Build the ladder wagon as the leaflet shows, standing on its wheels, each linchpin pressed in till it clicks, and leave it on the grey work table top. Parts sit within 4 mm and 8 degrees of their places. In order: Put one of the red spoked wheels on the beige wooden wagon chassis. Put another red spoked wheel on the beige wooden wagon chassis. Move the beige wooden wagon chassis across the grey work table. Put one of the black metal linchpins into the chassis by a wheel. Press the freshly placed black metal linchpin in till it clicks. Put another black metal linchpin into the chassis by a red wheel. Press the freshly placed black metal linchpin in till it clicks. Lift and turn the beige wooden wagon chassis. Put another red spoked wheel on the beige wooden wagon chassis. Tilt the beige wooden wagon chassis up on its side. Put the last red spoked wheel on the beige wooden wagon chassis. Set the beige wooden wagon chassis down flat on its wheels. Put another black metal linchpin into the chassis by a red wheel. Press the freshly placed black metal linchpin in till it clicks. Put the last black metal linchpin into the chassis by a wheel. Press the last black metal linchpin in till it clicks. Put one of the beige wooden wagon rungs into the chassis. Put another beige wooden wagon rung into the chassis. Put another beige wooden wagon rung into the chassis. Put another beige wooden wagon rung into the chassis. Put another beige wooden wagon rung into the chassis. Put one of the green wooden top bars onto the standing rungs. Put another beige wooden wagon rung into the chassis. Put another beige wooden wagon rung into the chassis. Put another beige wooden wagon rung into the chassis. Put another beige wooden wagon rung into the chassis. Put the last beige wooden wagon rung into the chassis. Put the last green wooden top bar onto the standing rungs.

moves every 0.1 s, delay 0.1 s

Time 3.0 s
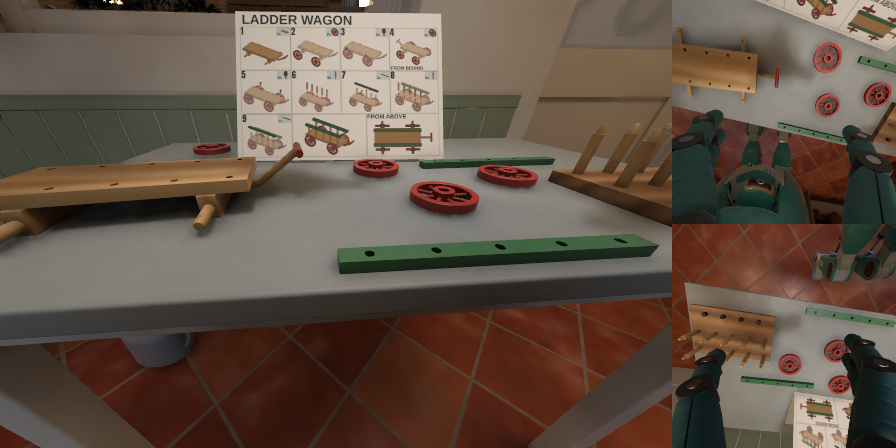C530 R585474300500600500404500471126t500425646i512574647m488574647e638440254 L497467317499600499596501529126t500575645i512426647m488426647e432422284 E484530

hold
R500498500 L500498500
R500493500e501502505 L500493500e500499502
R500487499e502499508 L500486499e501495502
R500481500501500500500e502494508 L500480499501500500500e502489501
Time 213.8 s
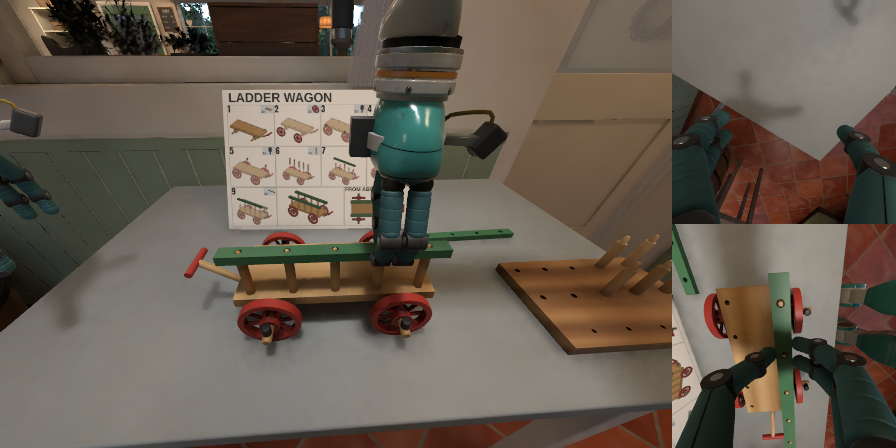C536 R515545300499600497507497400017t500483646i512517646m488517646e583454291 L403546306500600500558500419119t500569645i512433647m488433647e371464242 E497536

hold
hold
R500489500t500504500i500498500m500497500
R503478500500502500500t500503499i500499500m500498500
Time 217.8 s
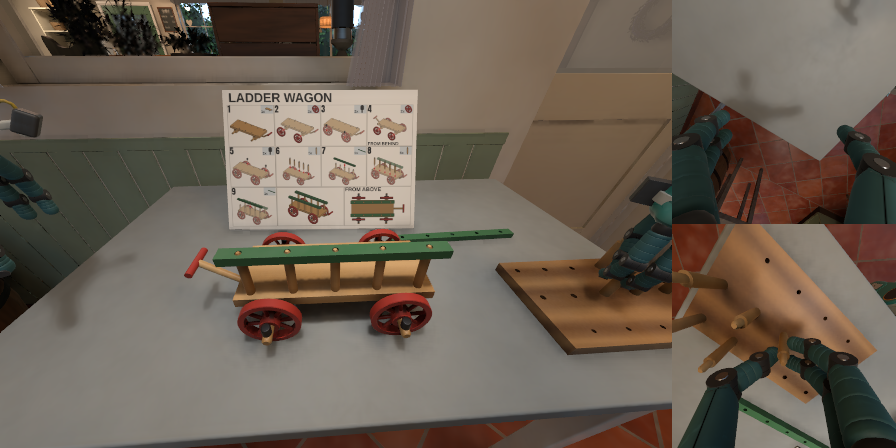C536 R604564308500600500435500424005t500487645i512512647m488507647e630457256 L403546306500600500558500419119t500569645i512433647m488433647e371464242 E497536

Rt500512496i500489497m500495497
Ri500489496
R500498500i500488495m500498499
R500488500t500508497i500487495
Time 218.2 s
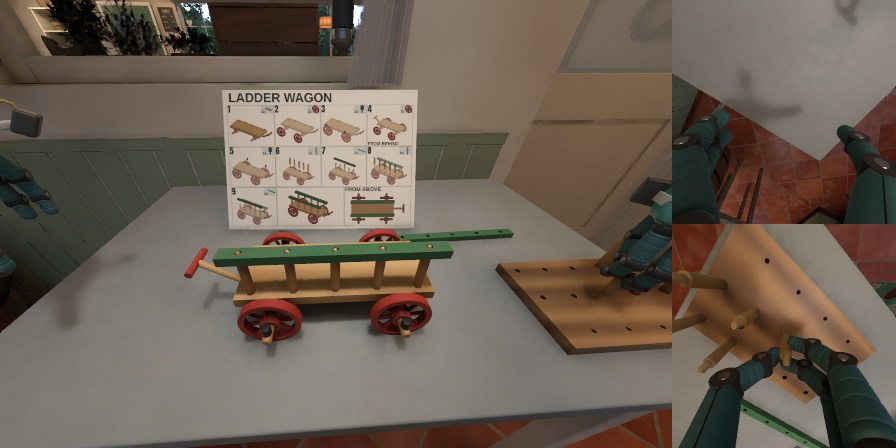C536 R604564308500600500435500424000t500491645i512512648m488502644e630457256 L403546306500600500558500419119t500569645i512433647m488433647e371464242 E497536

R498476500500498500500
R490466501500495500500
R479462501499492500500
R466471503499491499500
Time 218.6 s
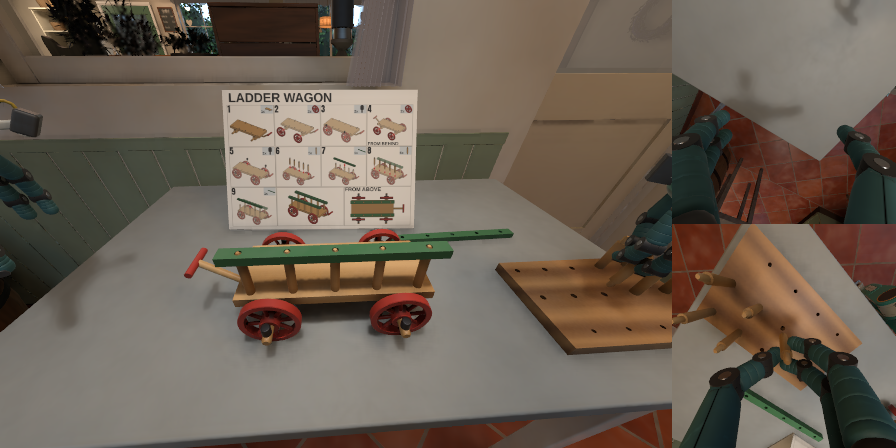C536 R602555308500600500438500422000t500491645i512512648m488502644e631453253 L403546306500600500558500419119t500569645i512433647m488433647e371464242 E497536

R454483504499491499500
R448492504498492500500e482498527
R447495505499492500500e477498531
R447497504499492500500e475499531
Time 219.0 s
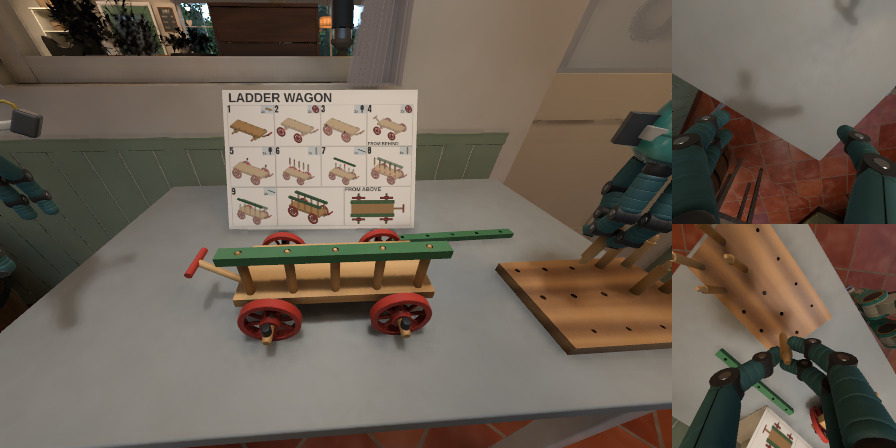C536 R584545309501600499449499414000t500491645i512512648m488502644e627450260 L403546306500600500558500419119t500569645i512433647m488433647e371464242 E497536

R447498504499492501500e472501531
R447498504499492501500
R447497504499493500500
R447497504499493500500
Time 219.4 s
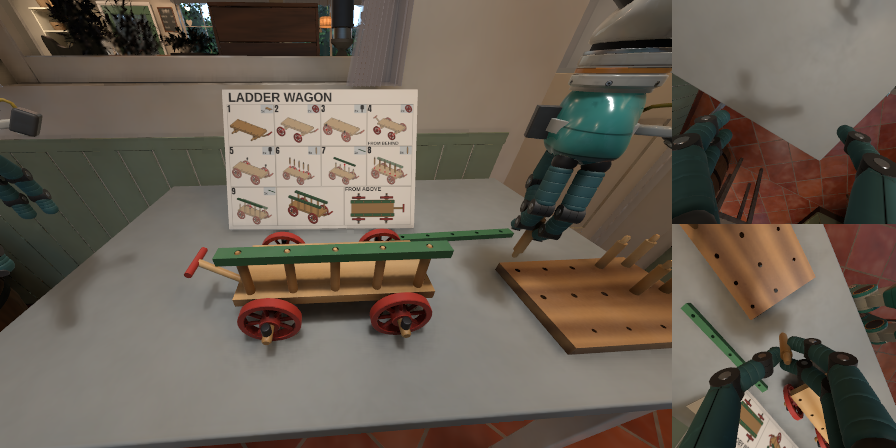C536 R558544311501600497461498408000t500491645i512512648m488502644e611451276 L403545306500600500558500419119t500569645i512433647m488433647e371464242 E497536

R447497504499492500500
R447498504499492500500
R447498504499492500500
R447497505500492501500e456502518
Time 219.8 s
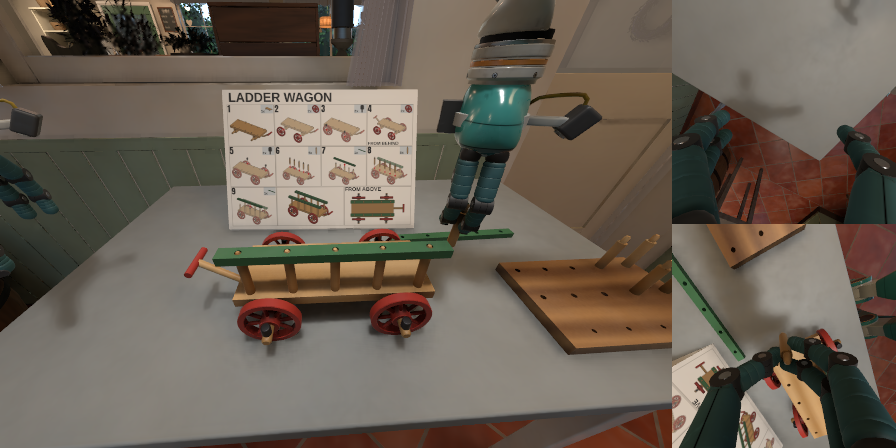C536 R537543312503600496471497404000t500491645i512512648m488502644e598452285 L403546306500600500558500419119t500569645i512433647m488433647e371464242 E497536

R447497504500493501500
R448497504500493500500
R448498503499492500500
R447497504499492500500t500507497i500486494
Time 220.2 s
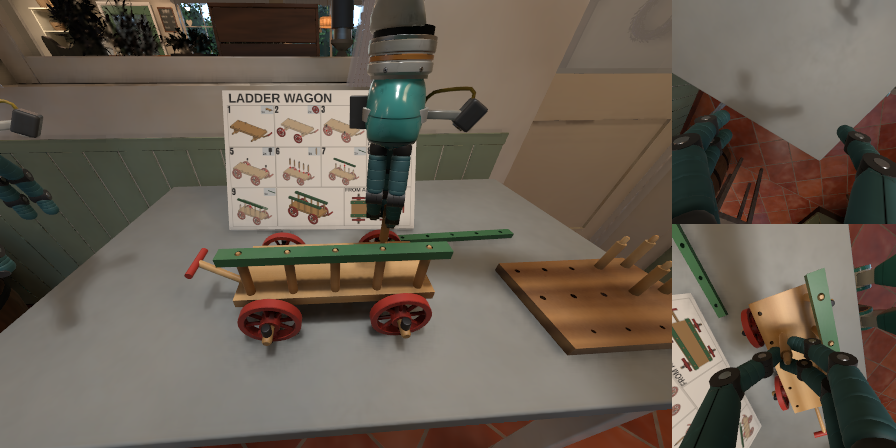C536 R514542313503600495482496402000t500491645i512512648m488502644e578455292 L403546306500600500558500419119t500569645i512433647m488433647e371464242 E497536

R447497504500492500500
R448497504500492500500
R448498504499493500500
R450502504499493500500
